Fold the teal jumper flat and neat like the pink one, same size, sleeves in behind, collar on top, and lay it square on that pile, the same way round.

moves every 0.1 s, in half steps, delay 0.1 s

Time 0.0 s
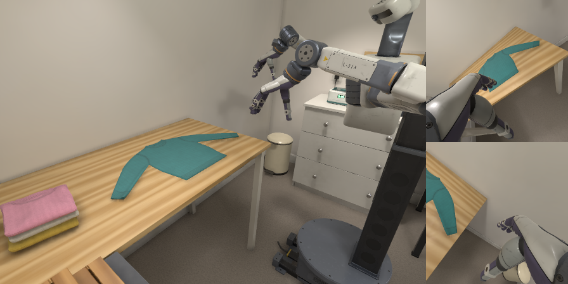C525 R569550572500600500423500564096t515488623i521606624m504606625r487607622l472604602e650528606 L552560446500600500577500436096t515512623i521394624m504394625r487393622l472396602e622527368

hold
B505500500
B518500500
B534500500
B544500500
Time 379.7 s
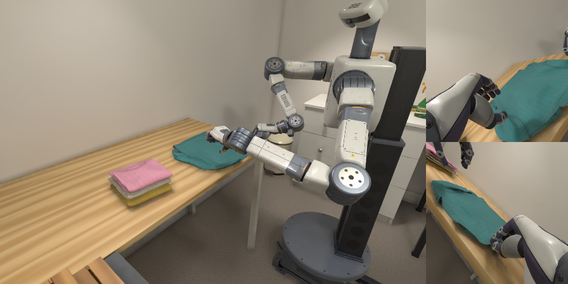C525 R554624524454588509413453516000t515545624i522554627m504548625r488547622l472549610e582541578 L507602479480586548533552421040t515481624i521425626m504426625r487425621l473423610e587589390

R498498501497486485500e512482540 L467470555485520496500
R498498501499488488500 L474476563486520497500
R500498500499488488500 L480480571487520499500
R498498501499490488500e509486525 L484480578488520501500
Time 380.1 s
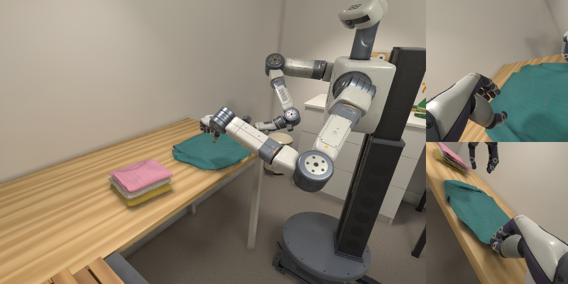C525 R554624524462593504408462507000t515545624i522554627m504549626r488547622l472549610e584537584 L501597492489591540521541411040t515481624i521425626m504426625r487425621l473423610e569587402

R498500501499490491500e511500531 L486482584488520501500
R499502503499490491500e512502533 L490486586487520499500
R498500501499490488500e513498530 L492488589487520499500
R497498499499490488500e513496530 L494488588488520501500
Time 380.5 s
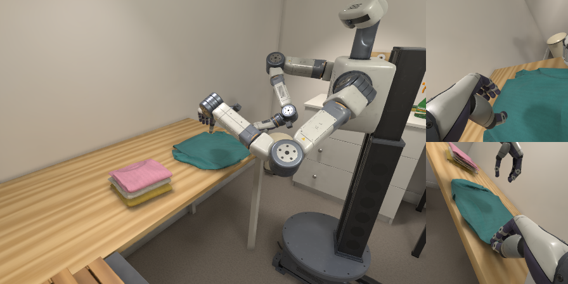C525 R554624524470595501405470501000t515545624i522554627m504549626r488547622l472549610e587537590 L499594510496595532507532406040t515481624i521425626m504426625r487425621l473423610e555586420

R498498501499490491500e512498526 L496490589490520499500
R500500500499488491500e513502527 L500492587489520498500
R498500501499488488500 L501494585487520499500
R498500501499490488500e513502523 L500496584487520502500
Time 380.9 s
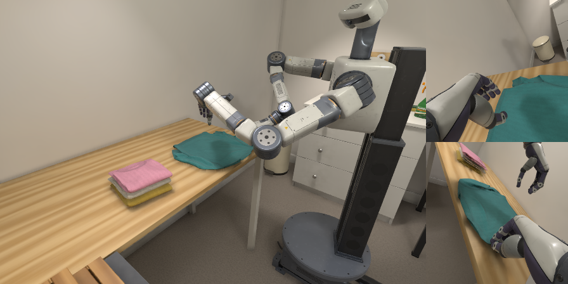C525 R554624524477597499403477493000t515546624i522554627m503549626r488547622l472549610e589536596 L499593529502597524493524403040t515481624i521425626m504426625r487425621l473423610e546580440

R500498500499492491500 L500500579487520502500
R500500500500492493500e509506518 L503510577488522503500
R497498499501492494500e508504516 L505518576488522503500
R498500501500492493500e509506513 L506528575486520504500
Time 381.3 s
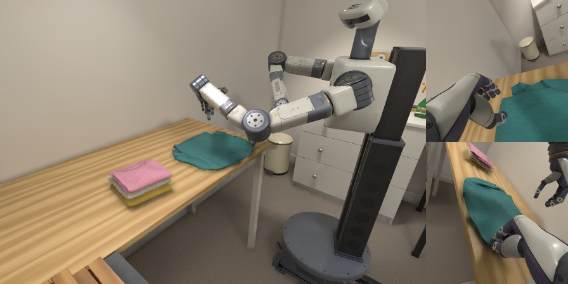C525 R554624524483599498402483487000t515546624i522554626m503550626r488547622l472549610e591537600 L499595545503599513477514404040t515481624i521425626m504426625r487425621l473423610e542573460

R498500501502494492500e508506516 L508536574487520506500
R500498500501494494500 L511540567487520506500
R500498500501494494500e506504508 L510536558489518505500
R500500500501494494500 L508530548492514503500
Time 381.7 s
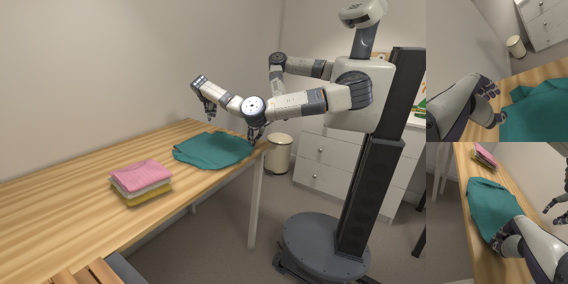C525 R554623524488599498402488482000t515546624i522554626m503550626r488547622l472549610e593538602 L501603560501600503462503407040t515481624i521425626m504426625r487425621l473423610e544566480

L506524534494510502500
L502514518
hold
hold
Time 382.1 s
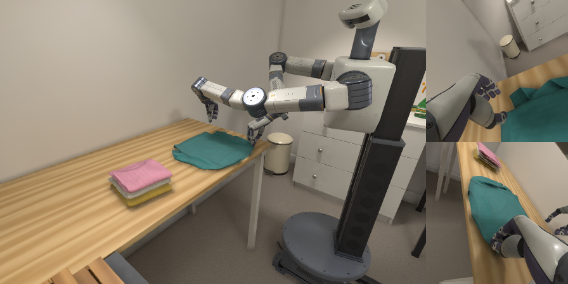C525 R554623524490599498403489480000t515546624i522554626m503550626r488547622l472549610e593538603 L502606564501600500458501409040t515481624i521425626m504426625r487425621l473423610e546562488

hold
L493512504501490504500
L487524506503482508500
L485530503503478508500
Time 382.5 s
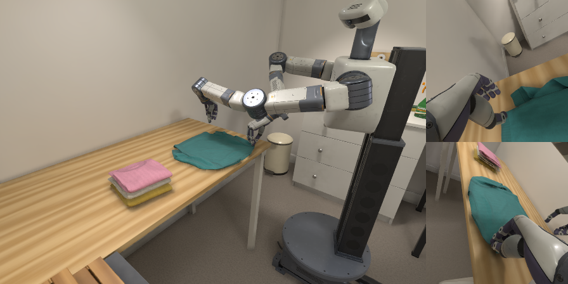C525 R554623524489599498403489480000t515546624i522554626m503550626r488547622l472549610e593538603 L500608565497600501464500407040t515481624i521425626m504426625r487425621l473423610e546565486

L485530503503478508500
L487532506503478508500
L490532507502480506500
L493534507502482506500
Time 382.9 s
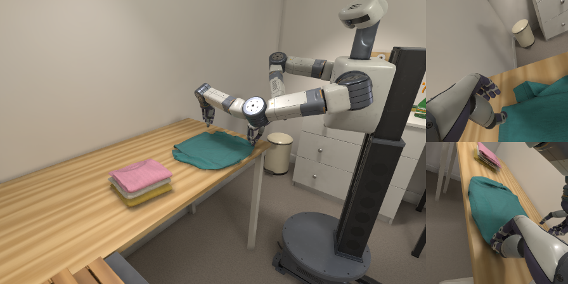C525 R554623524489599498403489480000t515546624i522554626m503550626r488547622l472549610e593538603 L497615566492600502480500402040t515481624i521425626m504426625r487425621l473423610e546572482

L493530504501484504500
L497520502
L498506501
hold
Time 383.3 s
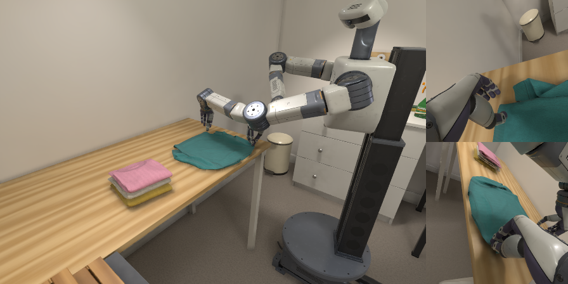C525 R554623524490599498403489480000t515546624i522554626m503550626r488547622l472549610e593538603 L496620567490600501487500401040t515481624i521425626m504426625r487425621l473423610e547574481

hold
L500508500
L500522500
L500532500
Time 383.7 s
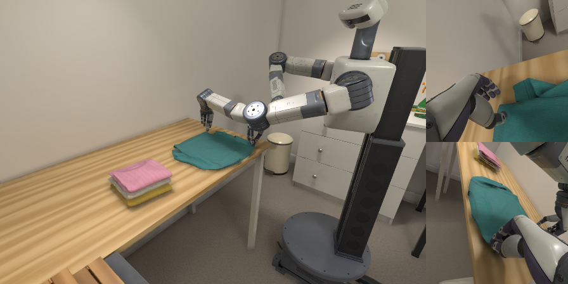C525 R554623524489599498403489480000t515546624i522554626m503550626r488547622l472549610e593538603 L496622567490600501487500401040t515481624i521425626m504426625r487425621l473423610e547575481

L500534500
L498528501
L498518501
L500510500
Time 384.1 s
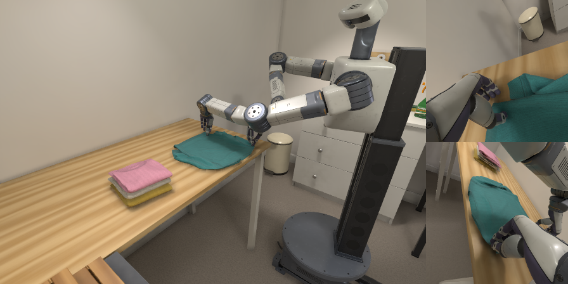C525 R554623524489599498403489480000t515546624i522554626m503550626r488547622l472549610e593538603 L496627567490599502487500401040t515481624i521426625m504426625r487425621l473423610e549576483

hold
L499510498i501499500
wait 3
Lt500495500i500504500m500505500r500505500l500504500
hold
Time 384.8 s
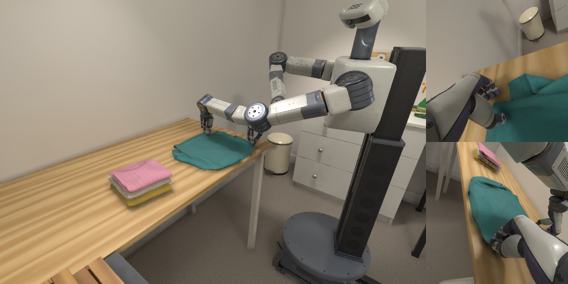C525 R554623524489599498403489480000t515546624i522554626m503550626r488547622l472549610e593538603 L496627567490599502487501401039t515481624i521426625m504427625r487427622l472424610e549576483

Lm500505500r500505500
Lt500496500i500505500m500505500r500505500l500504500
L499508496t500496500i500505500m500505500r500505500l500504500
Lt500496500i500505500m500505500r500505500l500504500
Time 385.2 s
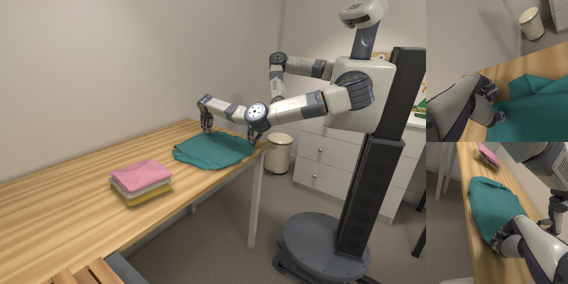C525 R554623524489599498403489480000t515546624i522554626m503550626r488547622l472549610e593538603 L496627567490599502487501401030t515476624i521429626m504434625r487434622l472429610e549576483

Lt500495500i500506500m500505500r500505500l500505500
Lt500495500i500506500m500505500r500505500l500505500
Lt500495500i500507500m500505500r500505500l500506500
Lt500495500i500508499m500505500r500505500l500506500
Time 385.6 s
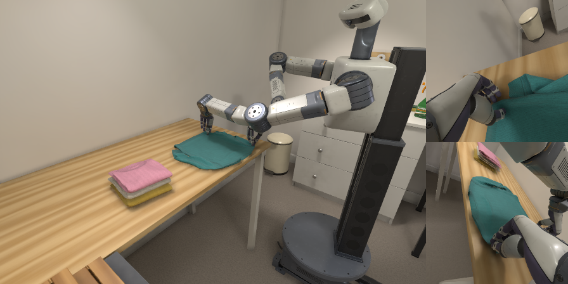C525 R554623524489599498403489480000t515546624i522554626m503550626r488547622l472549610e593538603 L496627567490599502487501401021t515472625i521432626m504440625r487440622l472435610e549577483

Lt500494500i500509499m500505500r500505500l500506500
Lt500494500i500508499m500505500r500505500l500506500
Lt500493500i500506500m500505500r500505500l500506500
Lt500493500i500505500m500505500r500505500l500506500
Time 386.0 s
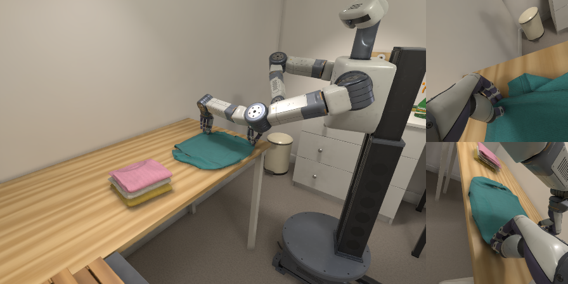C525 R554623524489599498403489480000t515546624i522554626m503550626r488547622l472549610e593538603 L496627567490599502487500401009t515468625i521442625m504446626r487446622l472443610e549576483

Lt500492499i500505500m500506500r500505500l501506499
Lt500491499i500506500m500506500r500506500l501506499
Lt500491499i500506500
Lt500495499i500507499
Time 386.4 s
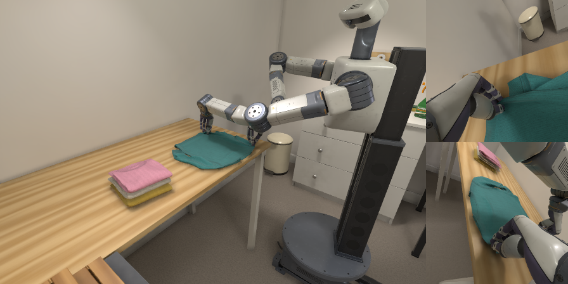C525 R554623524489599498403489480000t515546624i522554626m503550626r488547622l472549610e593538603 L496627567490599501487500401001t515465626i521447626m504451627r487453622l473450609e549576483

L500508500t501487497m501505498
Lt502473490i499513495m501508496
Lt504461482i498519491m501512493
Lt505458479i497521490
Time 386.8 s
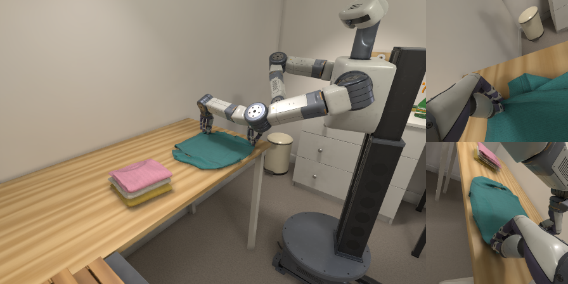C525 R554623524489599498403489480000t515546624i522554626m503550626r488547622l472549610e593538603 L496627567490599501487500401000t515464626i522449626m505450627r487453622l473451609e549576483

Lm500513492
hold
Li497520490
hold
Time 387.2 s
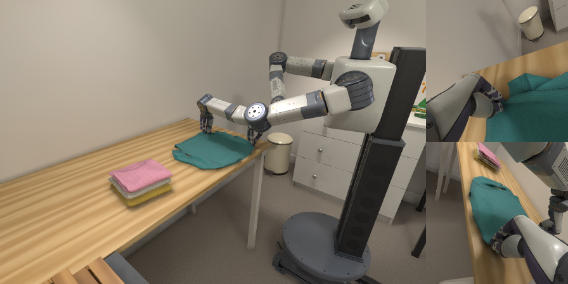C525 R554623524489599498403489480000t515546624i522554626m503550626r488547622l472549610e593538603 L496627567490599501487500401000t515463626i521448626m503450627r487453622l473451609e549576483

hold
hold
L499508498
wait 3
L497510499
hold
hold
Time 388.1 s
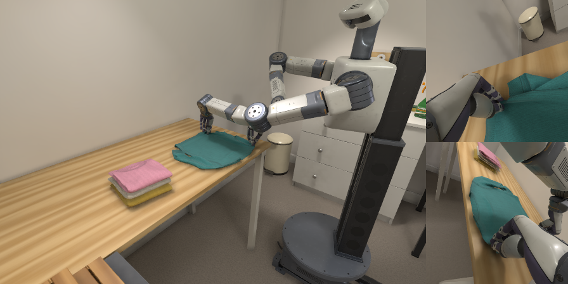C525 R554623524489599498403489480000t515546624i522554626m503550626r488547622l472549610e593538603 L496627567490599501487500401000t514463626i521448626m503450627r487453622l473451609e549576483

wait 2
R497496499501498497500 L499502498
R496492501501496494500 L499496498502502499500
R494486499501496494500 L498486497504504499500
R495482496501496494500 L499478496506504498500
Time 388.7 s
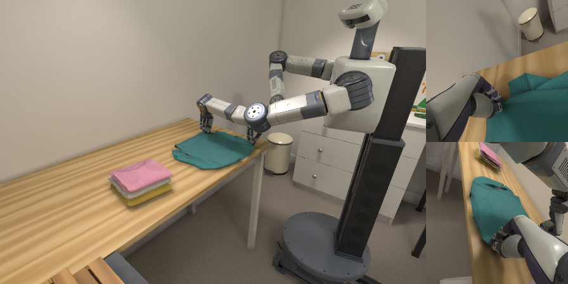C525 R553622524492600498403492479000t514546624i522554626m503550626r488547622l472549610e593535602 L496625567490599503485501401000t514463626i521448626m503450627r487453622l473451609e548576482

R494480494501494494500e503482501 L499474496506504498500t505462482i498520491m502513493
R491480494501494494500e503490501 L498474497507506500500t504470488i499515494m502510495
R490482492501494494500e502494503 L494478494509508499500t502478492i499511496m500509496
R489482488501494494500e499496498 L493482490511508498500
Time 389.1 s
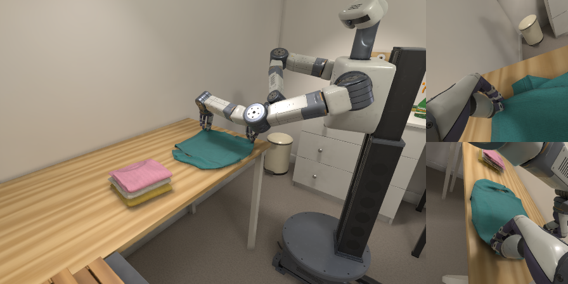C525 R552617522496600499403496474000t515546624i522554626m503550626r488547622l472549610e593532602 L495620566491599509481507402000t515463626i522448626m504450627r487453622l473451609e547576480

R486482486 L491482487512506497500
R483484482501496497500 L489484483512506497500t502477492
R482488481502496496500 L488488482511508498500i498512495
R482490481501496497500 L487492484508508497500
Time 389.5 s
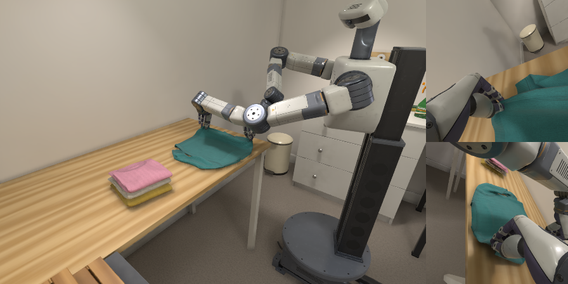C525 R549614519499600500404499471000t514546624i522554626m503550626r488547622l472549610e592530599 L493617563494598518476516404000t515463626i521448626m503450627r487453622l473451609e546576477

R486492483501498497500 L488494486508506497500
R491494489 L492496491506504498500
R494496494500498500500 L496498493
hold
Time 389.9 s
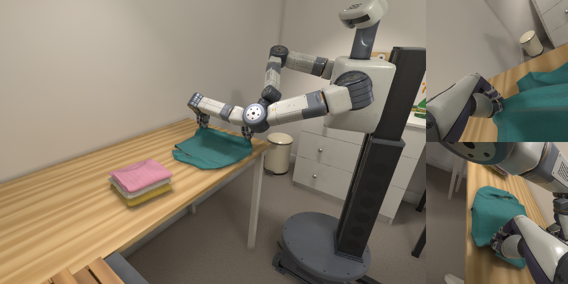C525 R546613516501600500405501470000t514546624i522554626m503550626r488547622l472549610e591528596 L492616561496597522473520406000t514463626i521447626m503450627r487453622l473451609e546575477

R500500500500500500500
hold
hold
hold
hold
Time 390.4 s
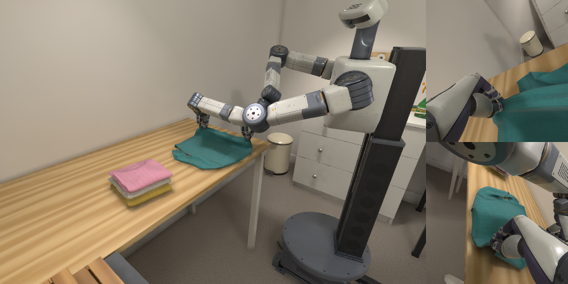C525 R546613516501600500405501470000t515546624i522554626m503550626r488547622l472549610e591528596 L491616561496598522473520406000t514463626i521447626m503450627r487453622l473451609e546575477

hold
hold
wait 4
R495500496 L498500497503498501500
R492502491499498498500 L494500492
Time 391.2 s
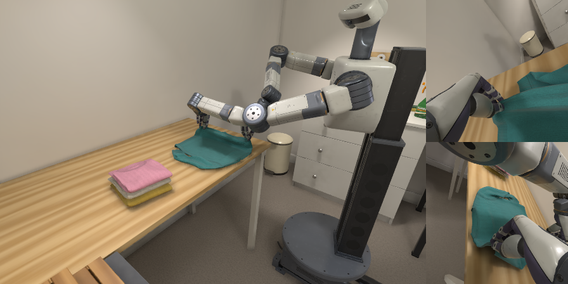C525 R546613516500600500405501470000t515546624i522554626m503550626r488547622l472549610e590529596 L491616561495597522474521406000t514463626i521447626m503450627r487453622l473451609e546575476

R488504486501496497500 L491502487506496501500
R487504484 L489502483507496500500
R485506481502496499500 L488502482508494502500
R482508481501494497500 L486500483509494503500
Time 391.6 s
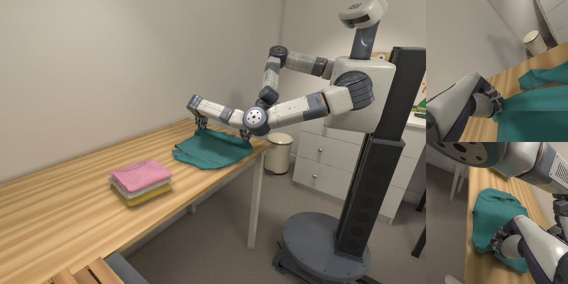C525 R543614513502600501405502467000t515546624i522554626m503550626r488547622l472549610e589529592 L489616558494596527477525406000t514463626i521447626m503450627r487453622l473451609e546578472

R482510481501494497500 L486506483508494502500
R483512482501494497500 L486508483507496503500
R485512484501494497500 L487508484507496503500
R487512487 L490510485505496504500
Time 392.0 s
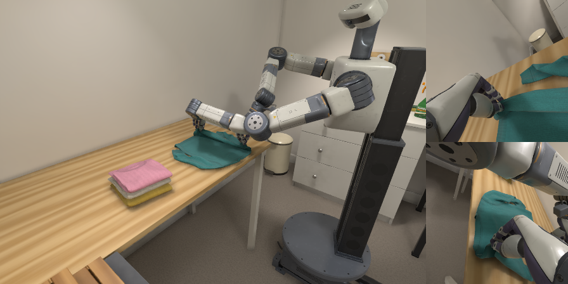C525 R540616509504600501407505463000t514546624i522554626m503550626r488547622l472549610e586531588 L486617554491594532480530407000t514463626i521447626m503450627r487453622l473451609e547581468

R491510489502496499500 L492510488504498502500
R493508493 L494508492503498501500
R495504496500498500500
hold
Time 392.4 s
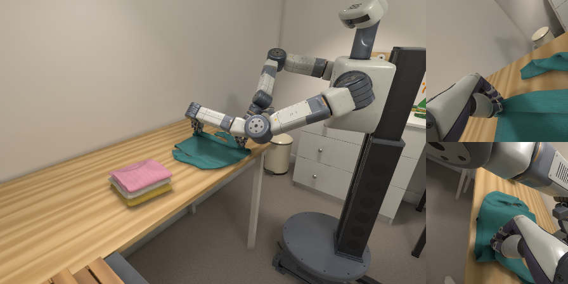C525 R538618507505600502408505461000t514547624i522553626m503550626r488547622l472549610e585532586 L485619552489594534481531407000t514463626i521447626m503450627r487453622l473451609e547583466

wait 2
L498500501
R500502500 L498502501
R500512500e501508497 L500512500e498512497
R500526500e501522497 L500526500e499526496
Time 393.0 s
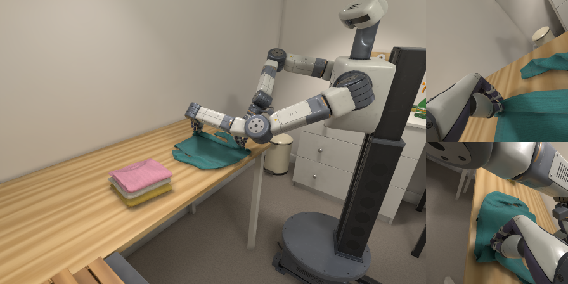C525 R538618507505600502408505461000t514546624i522553626m503550626r488547622l472549610e585533586 L485619552489594534481531407000t514463626i521447626m503450627r487453622l473451609e547584466

R500530500e500528500 L500532500e499532498
R500520500e500520500 L500520500e500522500
hold
hold
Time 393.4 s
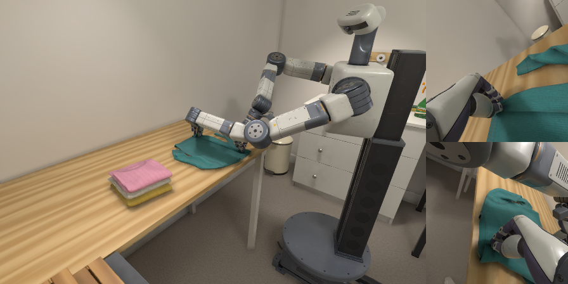C525 R538623507505600502408505461000t514546624i522553626m503550626r488547622l472549610e585537586 L485624552489594534481531407000t514463626i521447626m503450627r487453622l473451609e547588466

R500500500
hold
hold
L500502500
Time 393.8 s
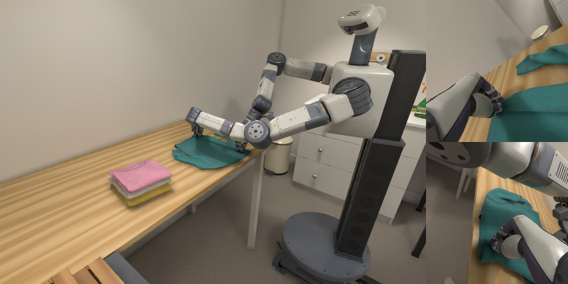C525 R538623507505600502408505461000t514546624i522553626m503550626r488547622l472549610e585537586 L485624552489594534481531407000t514463626i521447626m503450627r487453622l473451609e547588466

Lt502480493i500511496m502506496r500498500l499499501
L499500498t501490496i500502499m501498498r500492500l498493501
L497498499t501504498i500489500m501492497r499485501l499487501
L498496497t500510499i499487500m500487499r500484501l500480500
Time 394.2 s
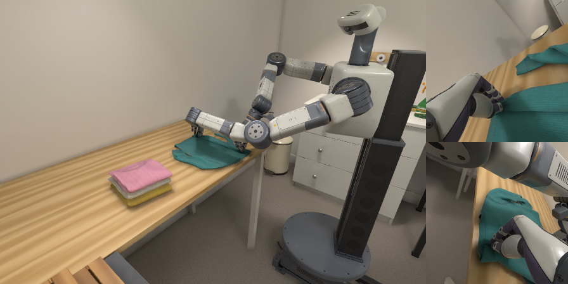C525 R538623507505600502408505461000t514546624i522553626m503550626r488547622l472549610e585537586 L484624552489594534481531407002t515462625i521445626m504446626r487446622l471444610e547588466

L499496496t500512499i500484500m500487499r501491499l501488500
L497496492t500508500i500494499m500491500r501493499l501494499
L496494493t500503500i500499499l501499499
L494490492
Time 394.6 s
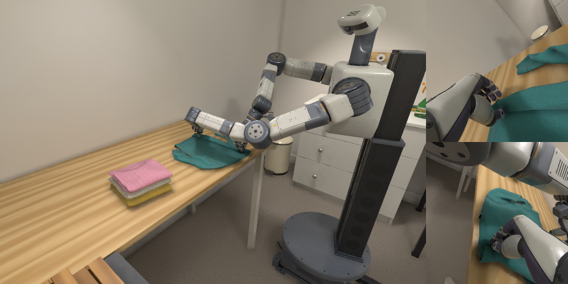C525 R538623507505600502408505461000t514546624i522553626m503550626r488547622l472549610e585537586 L484623551489594534481531407025t515473624i521433625m504433625r488434621l472432609e547588465

L497490492i500501500
hold
hold
hold
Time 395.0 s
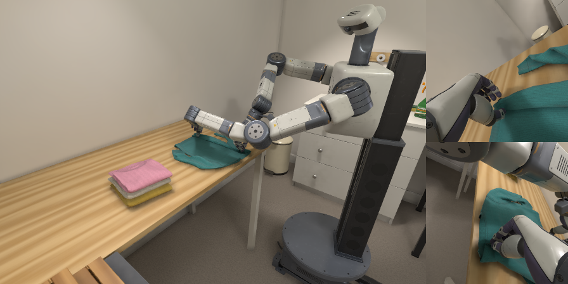C525 R538623507505600502408505461000t514546624i522553626m503550626r488547622l472549610e585537586 L484622550489594534481531407025t515473624i521434625m504433625r488433621l472431609e546588464

hold
L498490497
L496478493
L497468492498500501500
L502466496496500501500
L510462508492500498500
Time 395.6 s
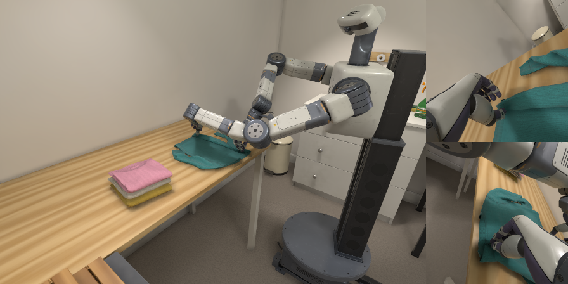C525 R538623507505600502408505461000t514546624i522553626m503550626r488547622l472549610e585537586 L483617549489594533481530407025t515473624i521434625m504433625r488433621l472431609e545586463

L519458518488500496500
L530460528486500497500
L537464533486498497500
L540474538486498497500
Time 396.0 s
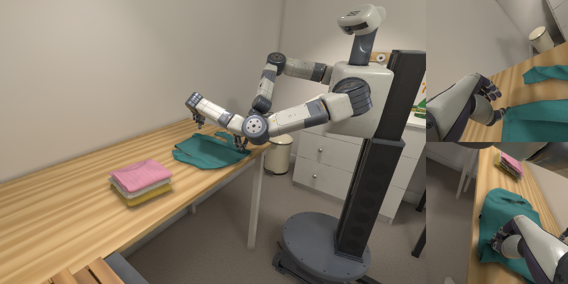C525 R538623507505600502408505461000t514546624i522553626m503550626r488547622l472549610e585537586 L488608553491597524481522404025t515473624i521434625m504433625r488433621l472431609e544582465

L540482538486500497500
L541492537483504497500
L539498534482506498500
L538500532482506498500
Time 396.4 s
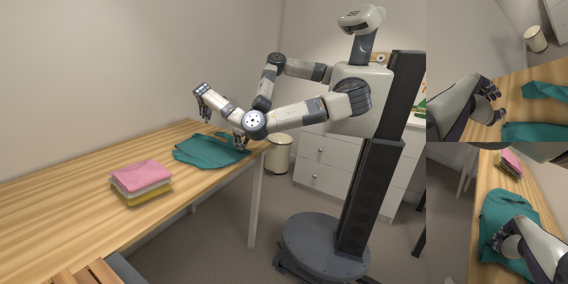C525 R538623507505600502408505461000t514546624i522553626m503550626r488547622l472549610e585537586 L497605560493599513481511403025t515473624i521434625m504433625r488433621l472431609e544578472

L535500527484504498500e500478529
L529498522489504498500
L523500516492504498500
hold
